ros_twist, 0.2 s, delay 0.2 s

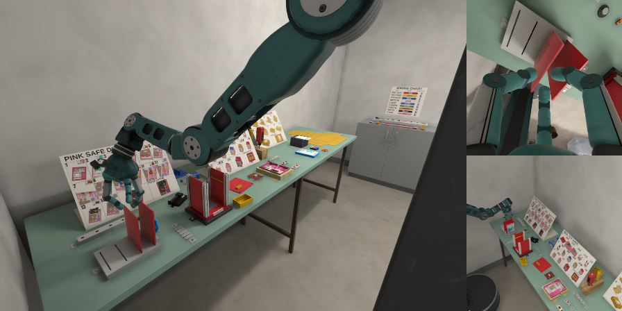R 555 211 185, 0 0 -100, 14 -99 0, 24, tips 0 -20 152, 18 10 153, -17 10 152. Base. Camera -96 319 559, 72 -60 -35, -63 -77 1

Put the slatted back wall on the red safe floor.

twist: {linear: {x: -0.002, y: -0.015, z: -0.105}, angular: {x: 0.06, y: 0.02, z: 0.00}}
gripper: {position: 0.024}
thumb: {thumb_x: 0.000, thumb_y: 0.000, thumb_z: 0.000}
index: {index_x: 0.000, index_y: 0.000, index_z: 0.000}
middle: {middle_x: 0.000, middle_y: 0.000, middle_z: 0.000}
cmd_vel: {linear: {x: 0.000, y: 0.000}, angular: {z: 0.00}}
